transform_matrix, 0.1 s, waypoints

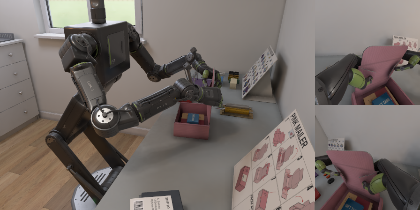R 540 -11 179, -8 76 -65, 97 21 13, 12, tips 16 33 123, 21 61 124, 4 59 124, -13 59 122, -28 90 109. L 525 126 179, 8 -77 -64, -99 0 -13, 11, tips 15 -34 123, 21 -61 125, 4 -59 124, -13 -67 121, -27 -58 109. Base. Camera 617 -973 590, -29 86 -42, 95 31 -1
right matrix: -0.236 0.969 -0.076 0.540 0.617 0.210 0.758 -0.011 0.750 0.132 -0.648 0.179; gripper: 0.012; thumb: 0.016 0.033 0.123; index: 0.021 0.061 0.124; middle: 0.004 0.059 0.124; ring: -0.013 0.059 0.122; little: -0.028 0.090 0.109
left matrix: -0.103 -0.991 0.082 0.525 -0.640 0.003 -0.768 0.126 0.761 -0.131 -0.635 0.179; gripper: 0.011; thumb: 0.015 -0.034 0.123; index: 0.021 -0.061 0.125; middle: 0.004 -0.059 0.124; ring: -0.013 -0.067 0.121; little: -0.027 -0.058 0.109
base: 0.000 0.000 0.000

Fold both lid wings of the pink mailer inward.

right matrix: -0.242 0.968 -0.069 0.540 0.617 0.208 0.759 -0.010 0.749 0.140 -0.648 0.181; gripper: 0.000; thumb: 0.016 0.037 0.122; index: 0.020 0.058 0.124; middle: 0.004 0.056 0.123; ring: -0.012 0.058 0.122; little: -0.027 0.090 0.109
left matrix: -0.103 -0.991 0.081 0.525 -0.641 0.004 -0.768 0.126 0.761 -0.131 -0.636 0.178; gripper: 0.000; thumb: 0.015 -0.038 0.121; index: 0.021 -0.054 0.124; middle: 0.004 -0.056 0.123; little: -0.027 -0.056 0.109
base: 0.000 0.000 -0.001
